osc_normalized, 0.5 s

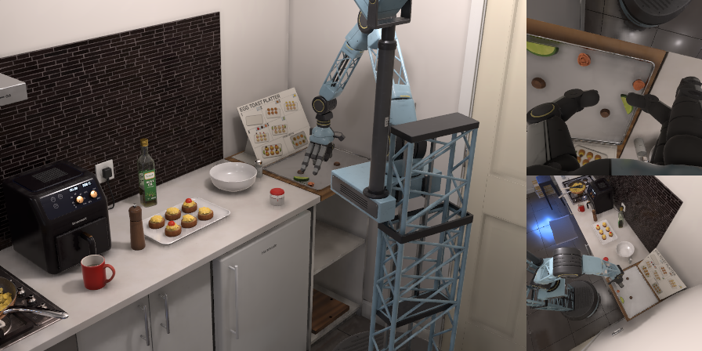R 613 -20 95, 0 0 -100, -47 88 0, 42, tips 0 -36 158, 30 114 166, 0 29 160, -30 115 165. Camera -1778 1578 1354, 80 -43 -42, -48 -88 0

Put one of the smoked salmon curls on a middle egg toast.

[-0.011, -0.371, -0.280, 0.002, -0.004, 0.099, 0.46, 0.000, 0.001, 0.001, 0.000, 0.009, -0.003, 0.000, -0.006, 0.000, 0.000, 0.010, -0.004]
